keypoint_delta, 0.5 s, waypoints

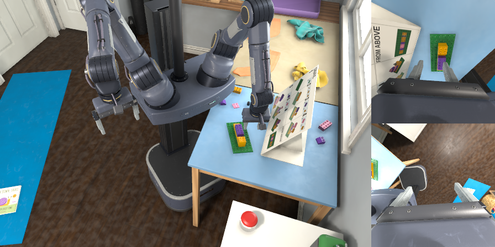R -237 704 620, 0 100 0, -86 0 -50, 110. L 275 992 836, 0 99 17, -100 0 1, 51. Base. Camera 1886, -2 75 66, 100 3 0

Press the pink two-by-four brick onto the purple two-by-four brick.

R500500500500500501500500501 L629350525497500529532500467 B500500500
